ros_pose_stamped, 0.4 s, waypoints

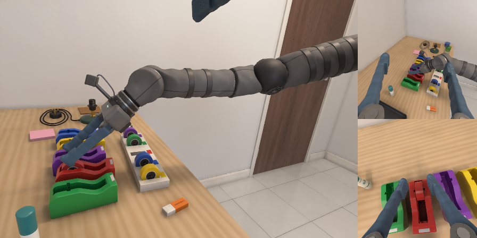R 791 131 92, 55 50 -67, 67 -74 0, 44. L 534 219 415, 88 -40 -28, -44 -89 -11, 124. Camera 418 487 355, 28 -90 -33, -94 -32 8
right_pose: {position: {x: 0.7907, y: 0.1309, z: 0.0916}, orientation: {x: -0.853, y: -0.327, z: -0.380, w: 0.145}}
right_gripper: {position: 0.0444}
left_pose: {position: {x: 0.5341, y: 0.2185, z: 0.4147}, orientation: {x: 0.771, y: -0.213, z: 0.593, w: 0.093}}
left_gripper: {position: 0.1240}

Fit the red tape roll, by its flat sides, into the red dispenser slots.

right_pose: {position: {x: 0.7659, y: 0.1081, z: 0.1660}, orientation: {x: -0.853, y: -0.327, z: -0.379, w: 0.145}}
